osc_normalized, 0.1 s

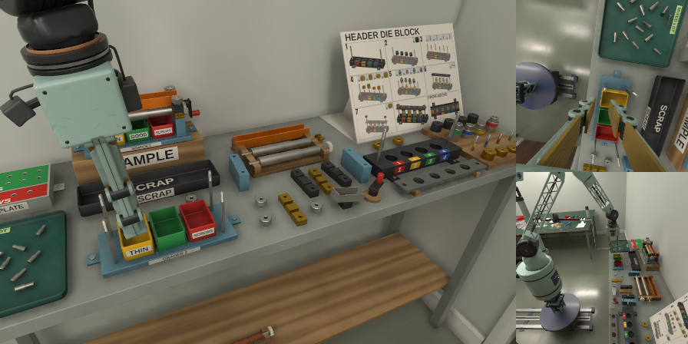R 695 215 107, 1 -11 -99, 100 1 1, 34. Base. Camera 235 219 472, 75 -36 -56, -42 -91 3

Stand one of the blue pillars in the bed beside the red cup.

[0.045, -0.067, 0.087, 0.006, 0.007, 0.099, 0.61, 0.000, 0.000, 0.000]
